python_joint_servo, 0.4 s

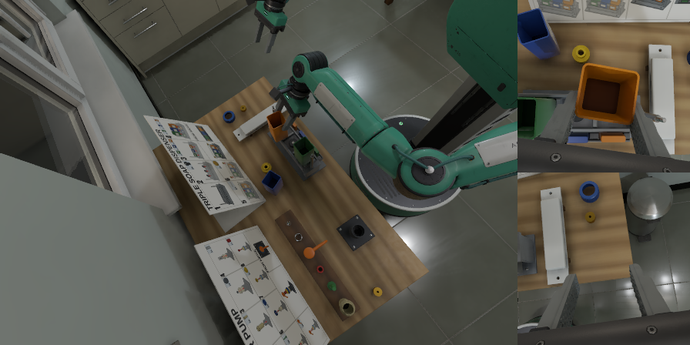R joints 33 83 -36 114 -106 61 20, 560 -476 226, 49 9 -87, 17 -99 -1, 55. L joints 79 -7 -87 76 -130 88 82, 631 -186 201, 48 0 -88, 0 -100 0, 53. Torso joints 691. Camera 760 226 958, 2 -35 -94, -90 41 -17
right.servo_j([0.584, 1.453, -0.629, 1.985, -1.847, 1.071, 0.353])
right.gripper.move(0.055)
left.servo_j([1.385, -0.126, -1.514, 1.318, -2.269, 1.534, 1.436])
left.gripper.move(0.053)
torso.move(0.691)

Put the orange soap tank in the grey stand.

right.servo_j([0.586, 1.451, -0.629, 1.986, -1.849, 1.074, 0.355])
left.servo_j([1.343, -0.237, -1.545, 1.231, -2.314, 1.588, 1.601])
left.gripper.move(0.043)
